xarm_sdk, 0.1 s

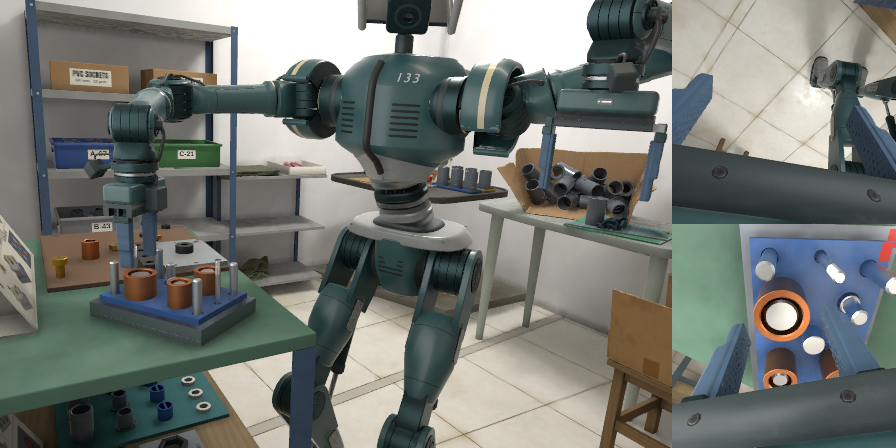R 543 -192 110, -1 0 -100, -91 -42 0, 59. L 293 425 279, 0 0 -100, 0 -100 0, 110. Base. Camera 1037 505 361, -82 -53 -22, -55 83 5
right.set_servo_cartesian([542.7, -192.2, 109.7, 179.8, 0.3, -64.9])
right.set_gripper_position(459)
left.set_servo_cartesian([293.2, 425.2, 279.0, 180.0, 0.0, 0.0])
left.set_gripper_position(850)
base.move(0.0, 0.0, 0.0)

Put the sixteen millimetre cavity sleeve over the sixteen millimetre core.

right.set_servo_cartesian([532.8, -221.5, 134.9, 179.8, 0.3, -65.2])
right.set_gripper_position(366)
left.set_servo_cartesian([293.2, 425.0, 279.1, 180.0, 0.0, 0.0])
base.move(-0.1, -0.1, 0.0)
